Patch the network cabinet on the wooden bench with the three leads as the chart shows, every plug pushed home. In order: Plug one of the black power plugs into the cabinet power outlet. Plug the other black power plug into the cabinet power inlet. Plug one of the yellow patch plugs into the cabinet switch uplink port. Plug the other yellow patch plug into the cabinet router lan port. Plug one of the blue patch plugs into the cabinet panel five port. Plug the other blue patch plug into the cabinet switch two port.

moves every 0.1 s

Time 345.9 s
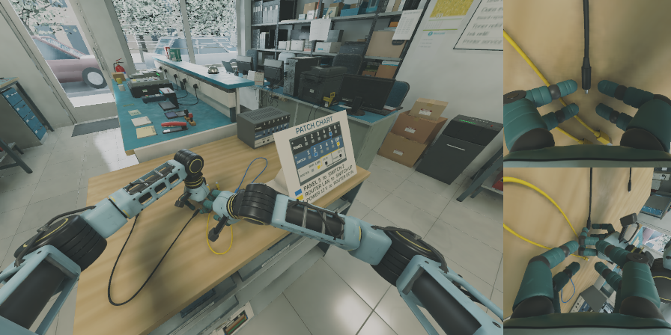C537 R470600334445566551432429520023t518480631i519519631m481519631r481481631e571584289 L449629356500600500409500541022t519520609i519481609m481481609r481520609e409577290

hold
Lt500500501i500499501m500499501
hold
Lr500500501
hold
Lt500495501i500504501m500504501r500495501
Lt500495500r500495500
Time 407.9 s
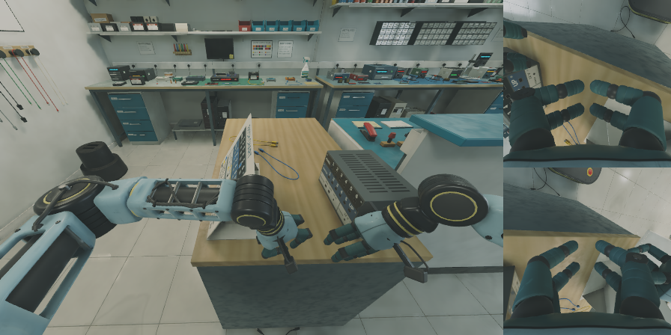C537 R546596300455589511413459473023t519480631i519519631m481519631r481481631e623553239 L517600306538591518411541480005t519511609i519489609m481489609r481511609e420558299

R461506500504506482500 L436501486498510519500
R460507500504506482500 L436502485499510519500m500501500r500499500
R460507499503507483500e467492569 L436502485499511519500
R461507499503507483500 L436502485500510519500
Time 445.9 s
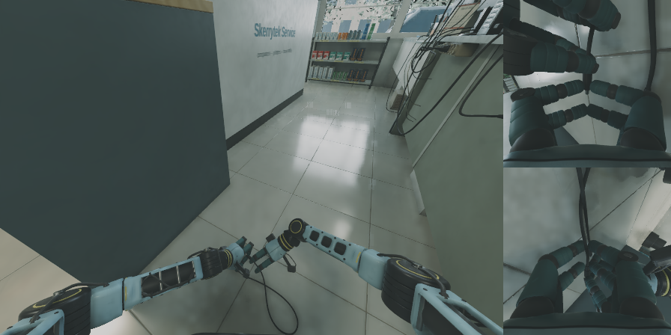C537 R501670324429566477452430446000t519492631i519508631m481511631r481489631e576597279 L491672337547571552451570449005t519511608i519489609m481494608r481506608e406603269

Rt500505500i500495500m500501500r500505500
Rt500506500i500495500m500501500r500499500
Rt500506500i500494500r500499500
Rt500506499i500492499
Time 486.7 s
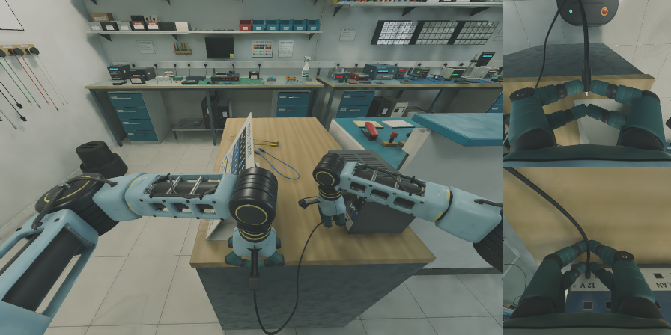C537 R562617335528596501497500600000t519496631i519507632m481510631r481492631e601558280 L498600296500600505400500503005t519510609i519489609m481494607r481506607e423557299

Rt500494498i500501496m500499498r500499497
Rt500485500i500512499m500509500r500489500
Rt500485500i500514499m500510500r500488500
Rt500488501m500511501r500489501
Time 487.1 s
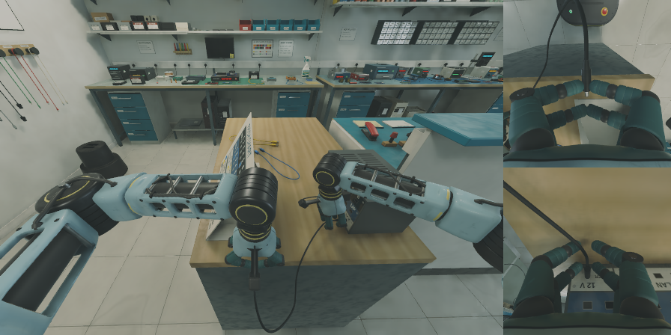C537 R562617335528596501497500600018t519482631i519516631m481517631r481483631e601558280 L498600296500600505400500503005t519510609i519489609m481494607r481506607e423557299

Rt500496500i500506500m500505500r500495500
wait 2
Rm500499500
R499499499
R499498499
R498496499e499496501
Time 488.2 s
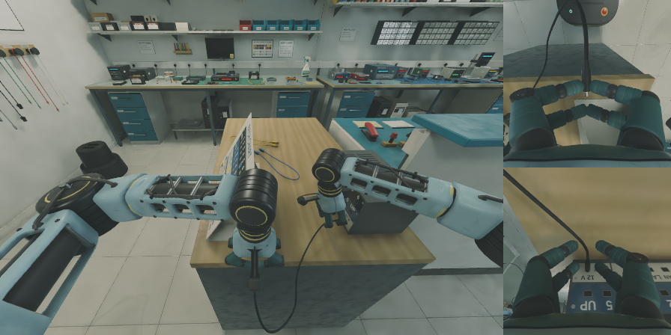C537 R559612334527596503494499600023t519480631i519519631m481519631r481480631e601556281 L498601296500600505400500503005t519510609i519489609m481494607r481506607e423558299

R496483488506485502500
R499487486507481502500
R501490484508479502500
R502491484508478502500
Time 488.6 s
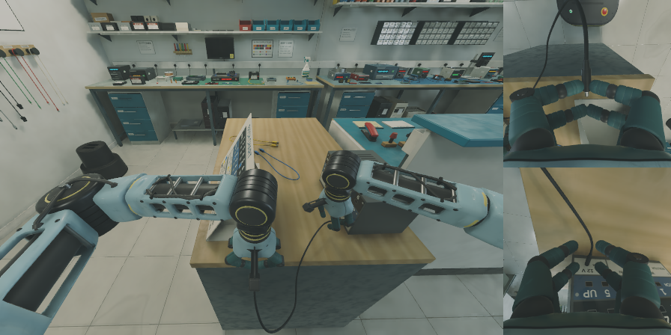C537 R559608330523596517473490596023t519480631i519519631m481519631r481480631e606555275 L498601296500600505400500503005t519510609i519489609m481494607r481506607e423558299

R502491484509478503500
R502491484508478504500
R502491484508478504500 L502500500500499499500
R502492485507478505500 L506500502500498497500
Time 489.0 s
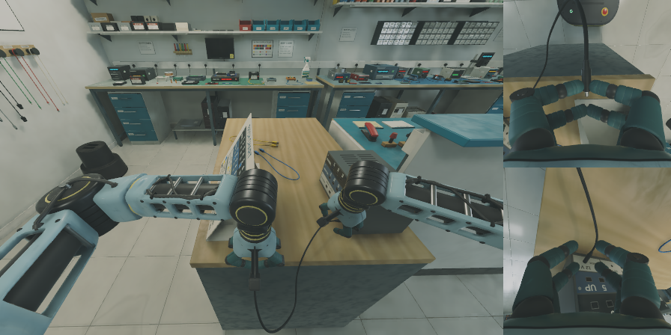C537 R560605325513594531450479584023t519480631i519519631m481519631r481480631e614554265 L499601296501600505400501502005t519510609i519489609m481494607r481506607e423558300

R503492485507478505500 L512500504500497494500
R503492485506478506500 L516500506500495491500
R503491485507478506500 L520501508500494489500
R503491485507478506500 L522501508501494488500
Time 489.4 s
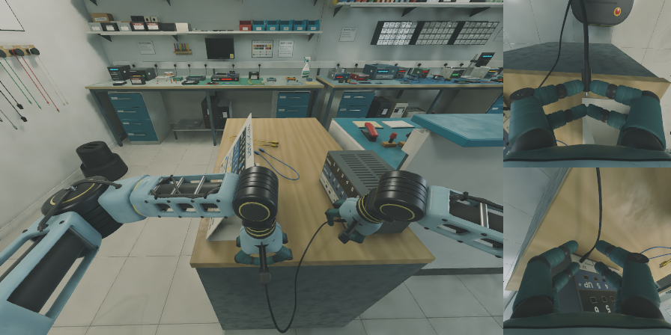C537 R560602321498592540432469567023t519480631i519519631m481519631r481480631e620554252 L504601299510599505401510497005t519510609i519489609m481494607r481506607e423559300

R502491485507478506500 L522501509501494488500
R502492485506478506500 L522501509501494488500
R502492485505478507500 L522502509501493488500
R503492485504477508500 L523501509501493488500
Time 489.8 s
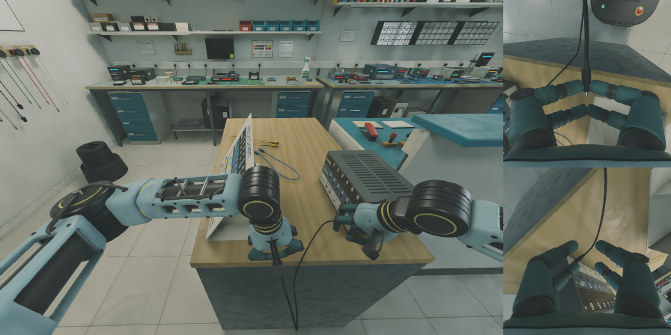C537 R561600316480588543421460545023t519480631i519519631m481519631r481480631e623554238 L513602302523597507403523489005t519510609i519489609m481494607r481506607e425562300

R503492486503477508500e502501465 L523501509502493488500
R503491486503478509500e502502469 L523501508502494487500
R503492486503478509500e501503473 L523501509502494487500
R503491487504478509500e500502477 L523501509502494487500
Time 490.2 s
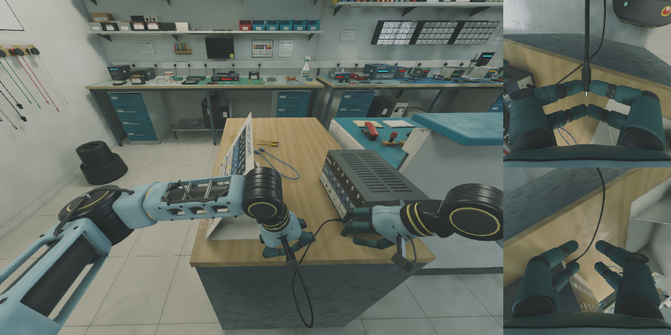C537 R562596312461584539416450523023t519480631i519519631m481519631r481480631e624553227 L521601306535593510408536483005t519510609i519489609m481494607r481506607e426565300

R502491487504477509500e499502482 L523501508503493488500
R502492487503477508500e500501487 L523502508503493488500
R502492486502478508500e500501492 L523502508503493488500
R502492486501478509500e500501497 L522502509503493488500
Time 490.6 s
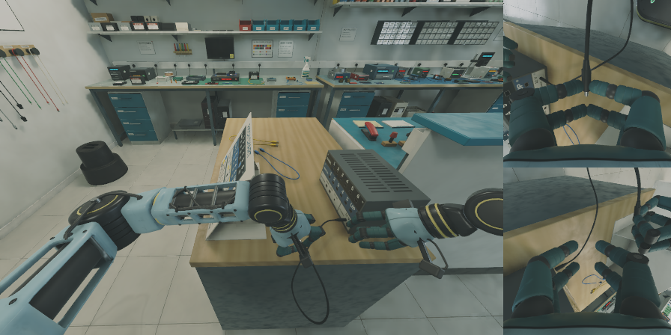C537 R562594307444578529419442499023t519480631i519519631m481519631r481480631e623554221 L529602309546588516415548477005t519510609i519489609m481494607r481506607e428568299

R502492487501478509500e500501501 L522501509504494488500
R502492487500477509500e501501506 L523501508504494488500
R502492487500477509500e501501510 L523501508504493488500
R499494488500478509500e501501512 L523501508504493488500
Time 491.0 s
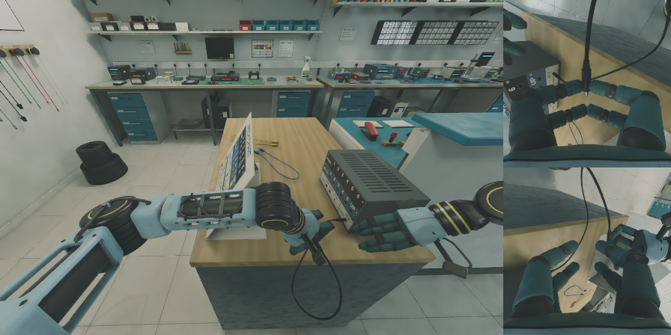C537 R563591303431571513428434479023t519480631i519519631m481519631r481480631e623554222 L537602312555580523424560473005t519510609i519488609m481494607r481506607e431571299

R492500490500482508500 L522502508505494488500
R486507492499486506500 L521502507505494489500t500497498i500506496
R482512494499491503500 L516501505504495491500
R483513496 L511500503
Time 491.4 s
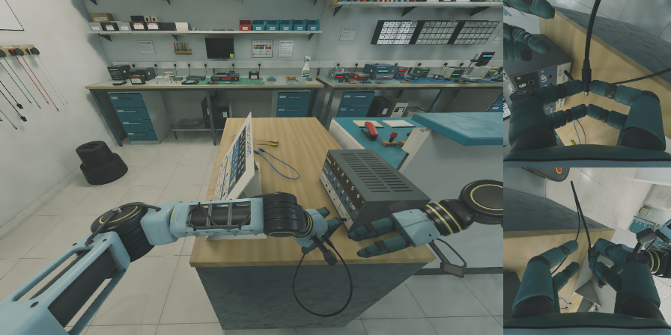C537 R559593300425566501437429469023t519480631i519519631m481519631r481480631e624554226 L544603315562572530434569471005t519510609i519489609m481494607r481506607e434575298

R488509498 L506499502501498496500
L502499500
hold
hold
hold
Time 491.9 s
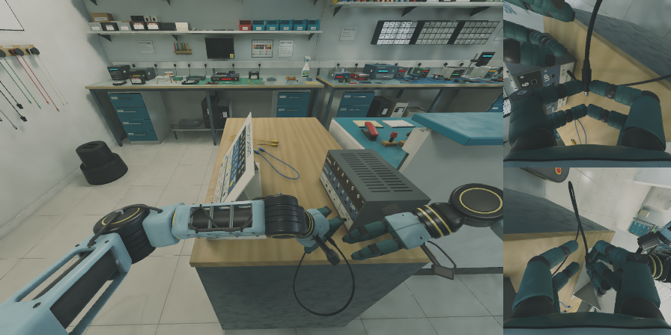C537 R557595300425566501437429469023t519480631i519519631m481519631r481480631e624554228 L545603315563571531435571471005t519510609i519489609m481494607r481506607e435576298

R496502499502500500500
R494504499503499501500
R490508499504499501500
R488510498504499501500
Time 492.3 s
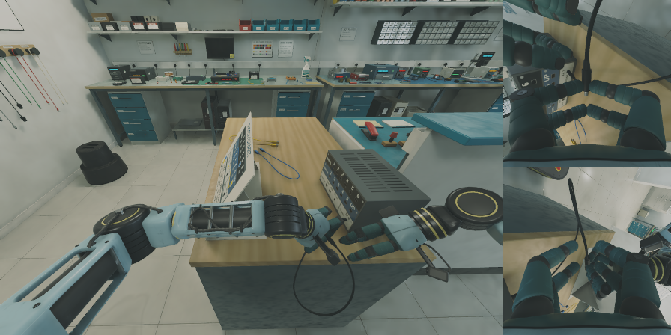C537 R555597300425566502438430466023t519480631i519519631m481519631r481480631e624554228 L545603315563571531436571471005t519510609i519489609m481494607r481506607e435576298

R486511499504499500500
R487510499
R489508499
R492506499
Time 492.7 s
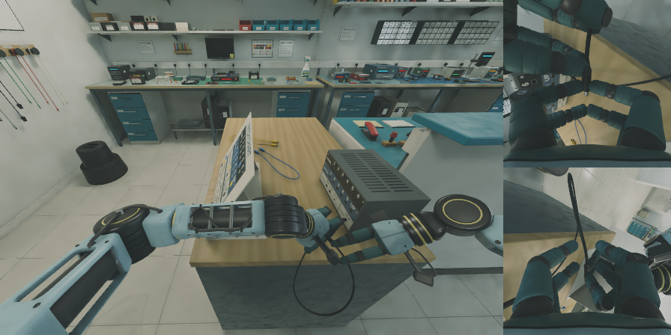C537 R551600300424565503438431463023t519480631i519519631m481519631r481480631e624555229 L545603315563571531436571471005t519510609i519489609m481494607r481506607e435576298

R495503499
hold
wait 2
Rt500505500i500496500m500496500r500504500
hold
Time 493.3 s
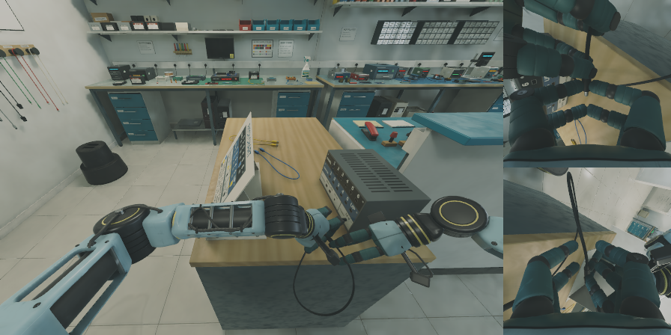C537 R550601300425566504438431463022t519481631i519519631m481519631r481481631e624555229 L545603315563571531436571471005t519510609i519489609m481494607r481506607e435576298

Rt500505500m500496500r500504500
Rt500505500i500496500m500496500r500504500
Rt500505500i500496500m500496500r500504500
Rt500505500m500496500r500504500
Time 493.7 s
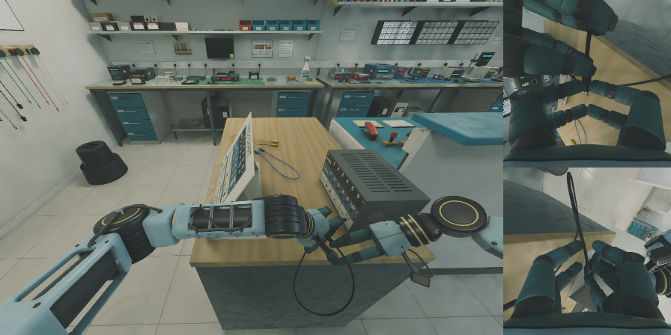C537 R550601300425566504438431463010t519488631i519514631m481514631r481485631e624555229 L545603315563571531436571471005t519510609i519489609m481494607r481506607e435576298

Rt500505500i500496500m500496500r500504500
Rt500505500i500496500m500496500r500504500
Rt500505500i500496500m500496500r500504500
Rt500505500i500496500m500498500r500504500
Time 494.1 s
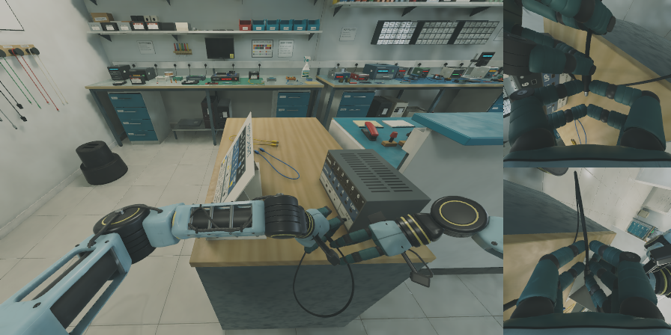C537 R550601300425566504438431463000t519494631i519510631m481511631r481489631e624555229 L545603315563571531436571471005t519510609i519489609m481494607r481506607e435576298

Rt500505500i500496500m500501500r500499500
Rt500505500i500496501r500499500
Ri500495500
Ri500493499
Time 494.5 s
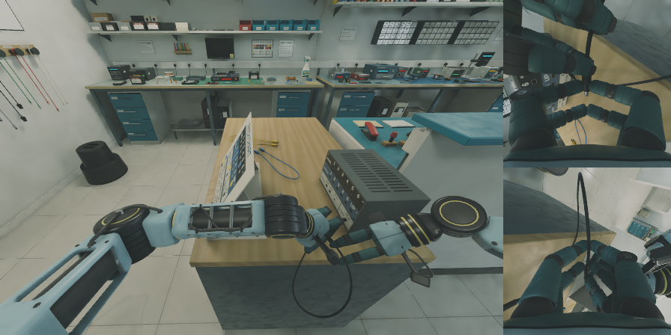C537 R550601300425566504438431463000t519496633i519509633m481512631r481489631e624555229 L545603315563571531436571471005t519510609i519489609m481494607r481506607e435576298

Ri500492499
Ri500491499
Rt500508497i500490496m500494498r500506498
Rt500514493i500482490m500484493r500516493
Rt500520489i500474483m500477488r500524488
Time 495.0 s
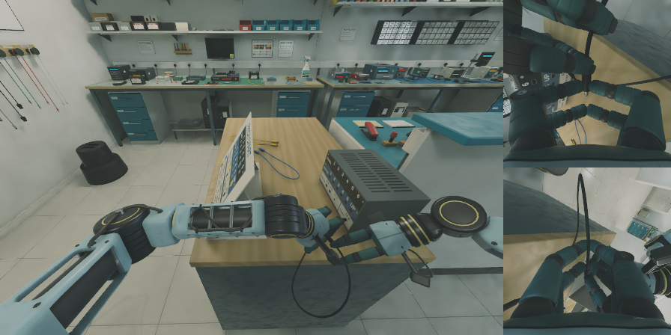C537 R550601300425566504438431463000t519497633i519508633m481510631r481491631e624555229 L545603315563571531436571471005t519510609i519489609m481494607r481506607e435576298

Rt500520488i500472482m500477487r500523487
Rt500519489i500473483
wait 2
Lt500498499i500505497m500502499r500498499
Lt500499500i500502499m500501500r500499500
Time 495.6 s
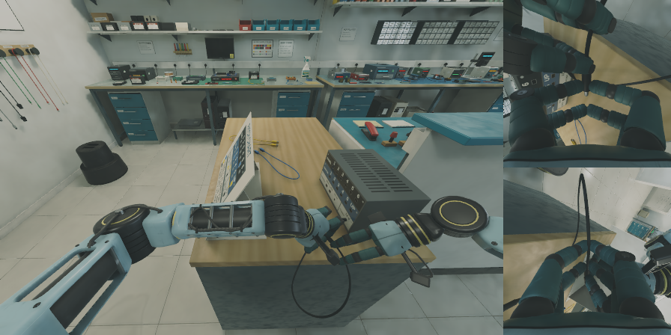C537 R550601300425566504438431463000t519497632i519508632m481509630r481492630e624555229 L545603315563571531436571471005t519510609i519489609m481494607r481506607e435576298

Lt500501500i500499500m500499500r500501500
Lt500503500i500497500m500497500r500503500
Lt500505500i500495500m500495500r500505500
Lt500510499i500490499m500489500r500511500
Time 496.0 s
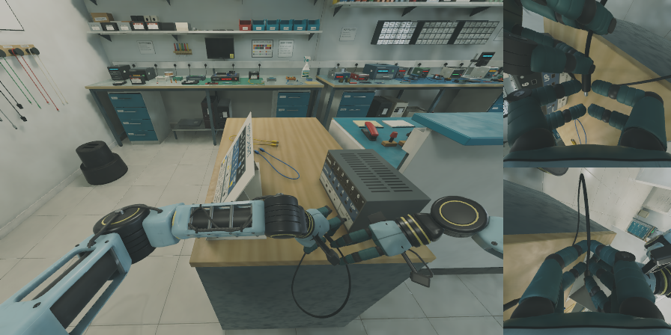C537 R550601300425566504438431464000t519497632i519508632m481509630r481492630e624555229 L545603315563571531436571471010t519512609i519486609m481491608r481509608e435576298

Lt500508500i500492500m500490501r500510501
Lt500505500i500497500m500492501r500508501
hold
hold
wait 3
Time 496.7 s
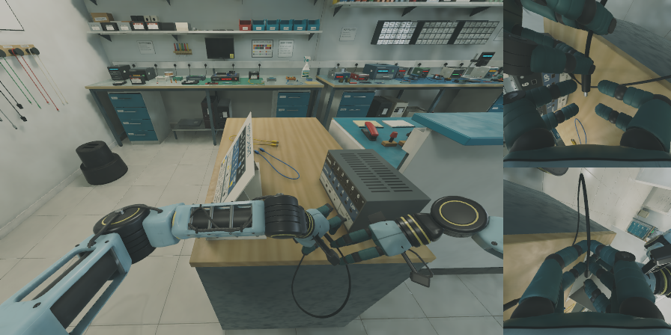C537 R550601300425566504438431463000t519497632i519508632m481509630r481492630e624555229 L545603315563571531436571471023t519520609i519480609m481481609r481519609e435576298

L498499499
L496497499
L490492498
L482485496500501502500
L473482492499503505500
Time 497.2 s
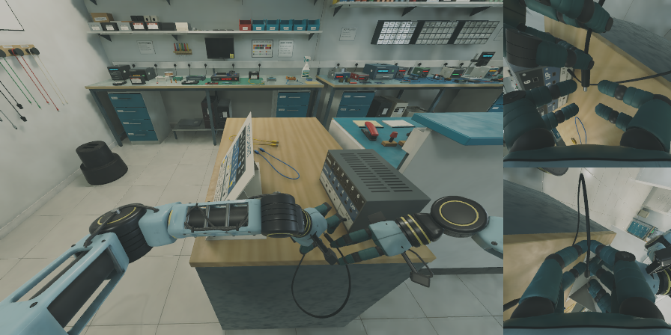C537 R550601300424565504438431463000t519497632i519508632m481509630r481492630e624555229 L543600315563571531435570471023t519520609i519481609m481481609r481519609e433575298

L466483489497506510500e480480503
L462486486495509515500e482475504
L460490484494511519500
L460493482493512521500
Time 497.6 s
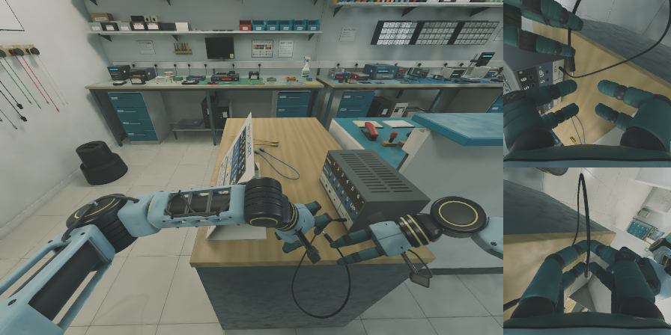C537 R550601300425565503438431463000t519497632i519508632m481509630r481492630e624555229 L531596311555580523424560474023t519520609i519481609m481481609r481519609e426568299

R499499500 L460494482494513522500
R498497501499502499500 L460494482494513523500
R498494503499505498500 L459495482496513524500
R498488507497511496500 L460495481496512524500
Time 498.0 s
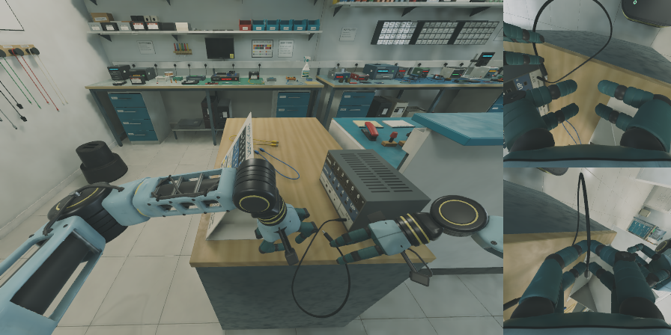C537 R550600301425566504437431465000t519497632i519508632m481509630r481492630e624555230 L518595305536593512409538483023t519520609i519481609m481481609r481519609e424562299

R497482512496516494500 L460495481497512524500
R497477515495520492500 L461495481498512523500
R496476517495521492500 L462496482499512522500
R496475518495522492500 L468497485499510519500e501483501
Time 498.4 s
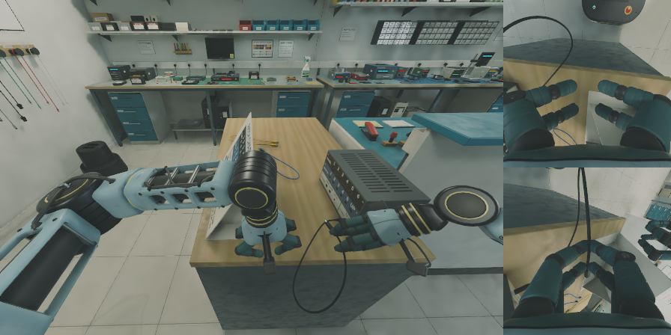C537 R550594306433572515426435483000t519497632i519508632m481509630r481492630e624554230 L505593299513599507401513496023t519520609i519481609m481481609r481519609e423557300

R496475518494522492500e500496509 L476497489499507515500e501482500
R496474518494523491500 L485498493500504509500
R496475519494523491500 L492499496500502505500
R495478521494523491500
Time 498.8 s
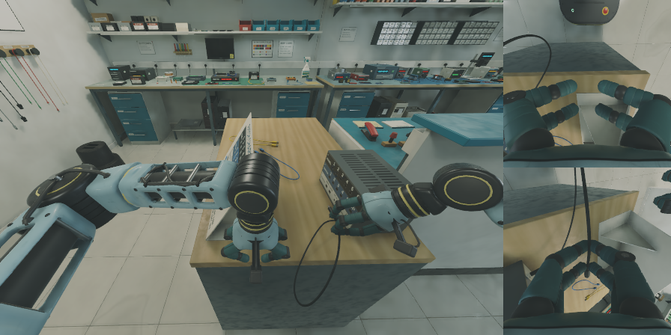C537 R549587312446580525419442507000t519497632i519508632m481509630r481492630e623553237 L498593297501600506400501502023t519520609i519481609m481481609r481519609e423552300

R495482523495523491500
R495485525495523491500e490489538
R496487526495523491500e488487539
R496488526494523491500e485484540
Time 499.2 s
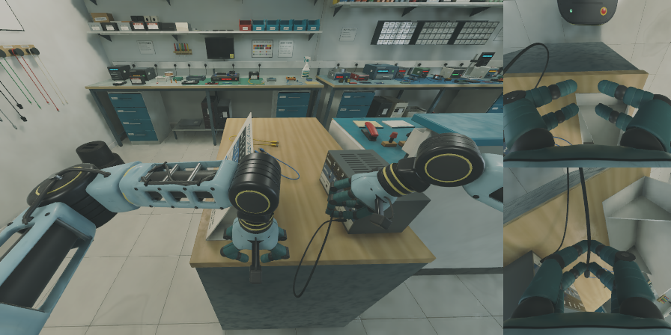C537 R549582320460586531418451529000t519497632i519508632m481509630r481492630e621550249 L498593296500600506400500502023t519520609i519481609m481481609r481519609e423552300

R496489527494523491500
R495489527495523491500
R495489527495523491500
R495492527495523491500
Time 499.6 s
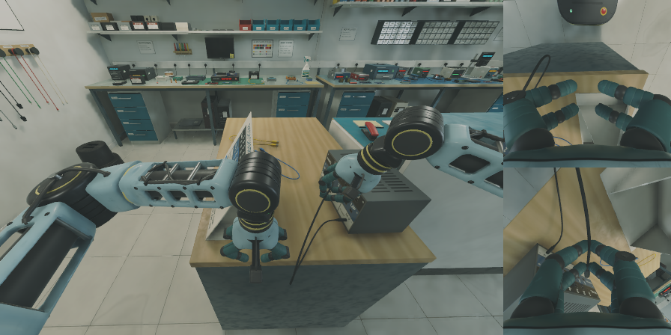C537 R548578330479592533426463556000t519497632i519508632m481509630r481492630e615544262 L498593296500600506400500502023t519520609i519481609m481481609r481519609e424552300

R496494526495523491500
R497500526495522491500
R498506524494522491500
R499512524494522491500
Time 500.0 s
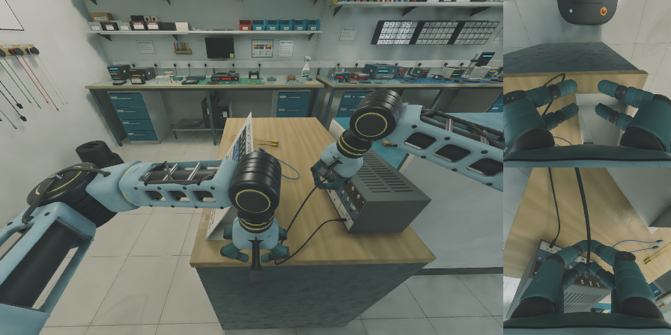C537 R548577339497596529440475576000t519497632i519508632m481509630r481492630e606540274 L498593296500600506400500502023t519520609i519481609m481481609r481519609e424552300

R499516523495523490500
R499518523495523490500
R499518522495522491500
R500520522495522491500
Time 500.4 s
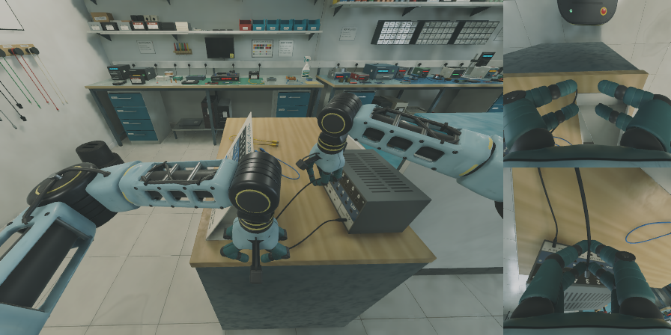C537 R548583347514597521460486591000t519497632i519508632m481509630r481492630e595539283 L498593296500600506400500502023t519520609i519481609m481481609r481519609e424552300

R500522521495521491500
R501530518495519492500e467507520
R502538514496516493500e472512517
R503546510497514494500e478517513
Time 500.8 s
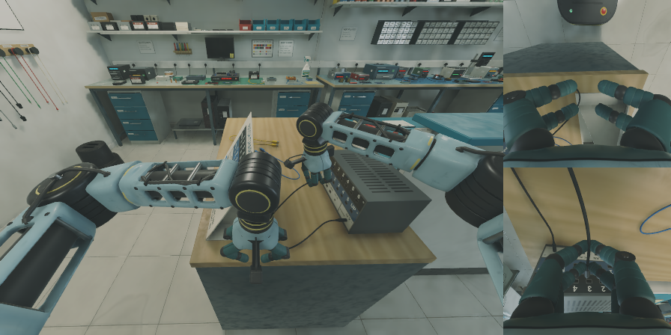C537 R549592354527596510481495598000t519497632i519508632m481509630r481492630e584541290 L498593296500600506400500502023t519520609i519481609m481481609r481519609e424552300

R504551508498512495500e480521512
R506552506498511496500
R508550505498509496500
R511541503498507498500
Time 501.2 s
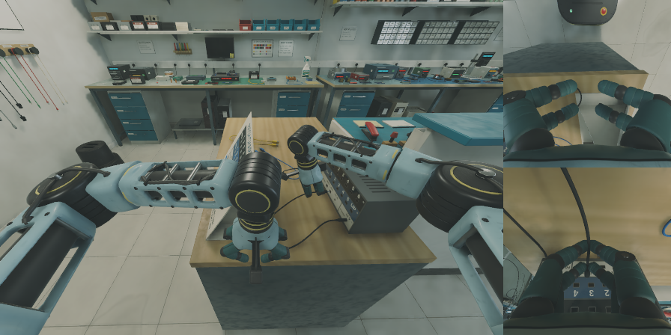C537 R551608356533594503494499600000t519497632i519508632m481509630r481492630e578548293 L498593296500600506400500502023t519520609i519481609m481481609r481519609e424552300

R515531502499504498500
R515520500
R513511499
R508505499
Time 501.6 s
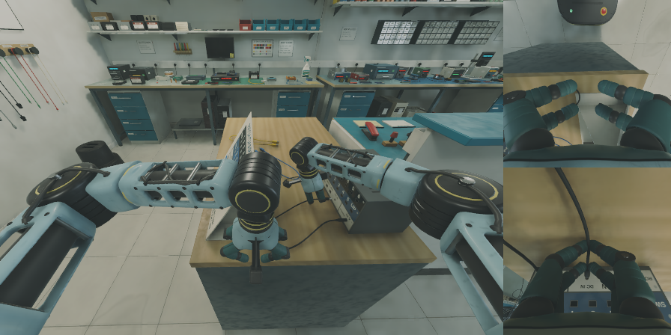C537 R556616357535594500498500600000t519497632i519508632m481509630r481492630e578552294 L498593296500600506400500502023t519520609i519481609m481481609r481519609e424552300

hold
R501500499
hold
hold
R501499499
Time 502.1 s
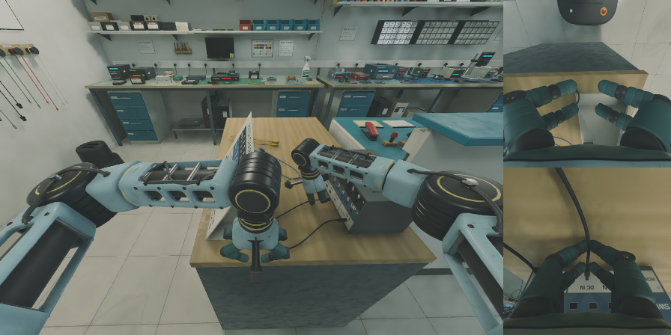C537 R557617357535594501498500600000t519497632i519508632m481509630r481492630e579552293 L498593296500600506400500502023t519520609i519481609m481481609r481519609e424552300

R502499499
R504499499
R504499498
R505499498
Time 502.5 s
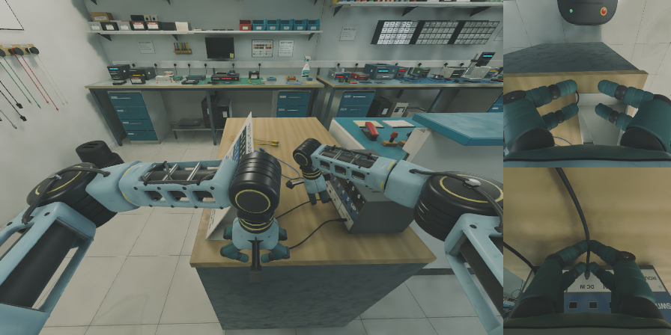C537 R558617357535594501498500600000t519497632i519508632m481509630r481492630e580552293 L498593296500600506400500502023t519520609i519481609m481481609r481519609e424552300

R505499499
R506500499
R506500499
R505500499
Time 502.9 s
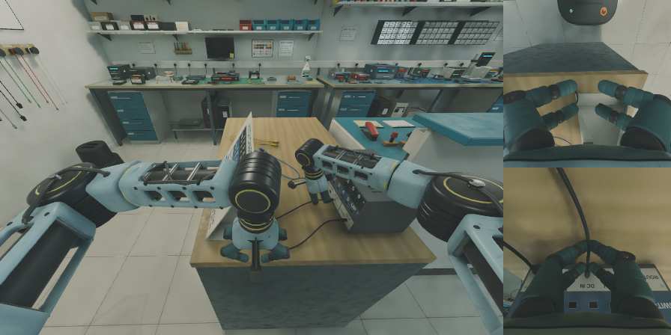C537 R560617357535594501498500600000t519497632i519508632m481509630r481492630e581552293 L498593296500600506400500502023t519520609i519481609m481481609r481519609e424552300

R504499499
R503499499500501500500
hold
hold
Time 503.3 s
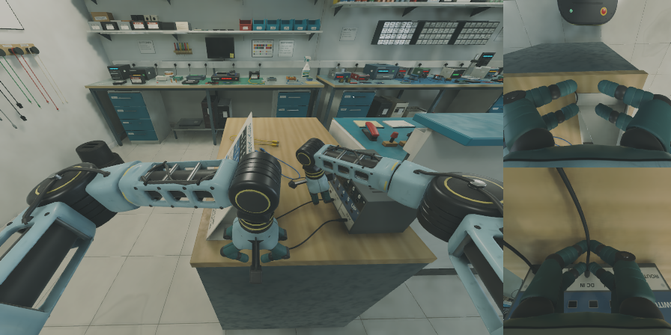C537 R560617357535594501498500600000t519497632i519508632m481509630r481492630e582552293 L499593296500600506400500502023t519520609i519481609m481481609r481519609e424552300

hold
R505500499
R507500499
R509501499
R510501499
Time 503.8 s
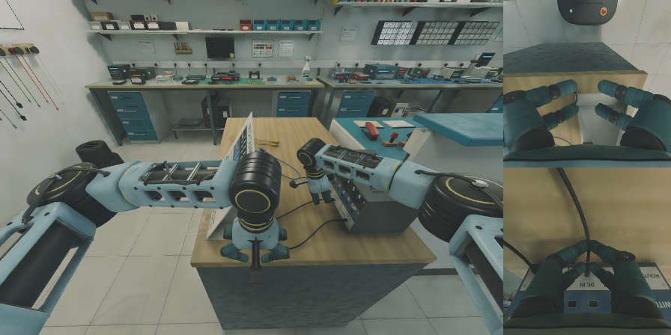C537 R561617357534594501498500600000t519497632i519508632m481509630r481492630e582552292 L499593296500600506400500502023t519520609i519481609m481481609r481519609e425552300

R511501499
R512501499
hold
hold
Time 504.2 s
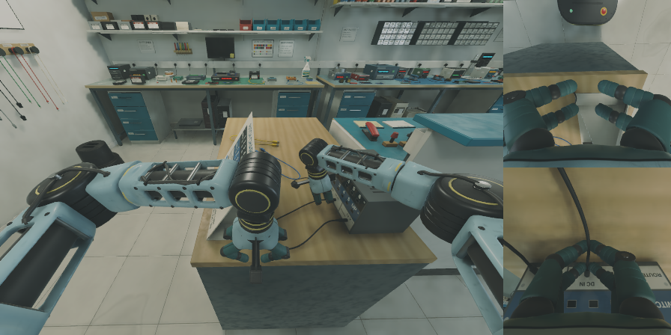C537 R562617357534594501498500600000t519497632i519508632m481509630r481491630e583552292 L499593296500600506400500502023t519520609i519481609m481481609r481519609e425552300

R508501499m500478488
hold
hold
R506501499
R503500499
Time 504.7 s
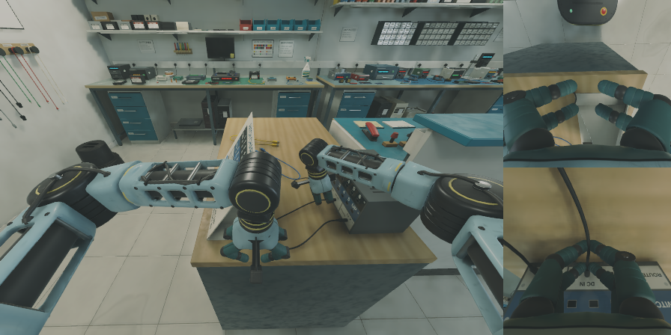C537 R563617357535594501498500600000t519497632i519508632m481509630r481491630e584552292 L499593296500600506400500502023t519520609i519481609m481481609r481519609e425552300

R501500499
R499499499
hold
hold
